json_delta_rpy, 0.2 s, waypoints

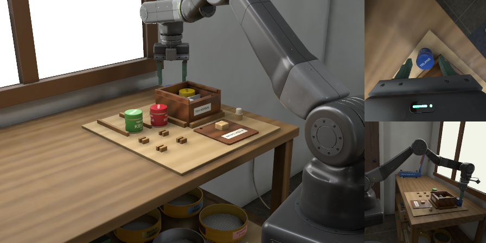R 702 -280 82, 0 0 -100, -82 -57 0, 66. Base. Camera -143 815 474, 55 -75 -36, -81 -59 -1

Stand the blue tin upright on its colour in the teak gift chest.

{"arm": {"position": {"x": 0.8, "y": 1.1, "z": -11.9}, "rotation": {"roll": -0.1, "pitch": -0.1, "yaw": 0.0}}, "base": {"forward": 0.0, "left": 0.2, "turn_left": 0.0}}
